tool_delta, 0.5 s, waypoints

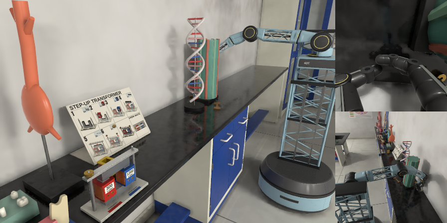R 310 571 2133, 2 100 -4, -52 -2 -86, 41, tips 0 -33 158, 30 -24 149, 0 31 160, -30 123 158. Base. Camera 594, -1 34 94, 100 2 0

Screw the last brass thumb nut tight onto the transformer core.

R496532506500500500499t500499500i500498492m500500500r500500500 B500500500
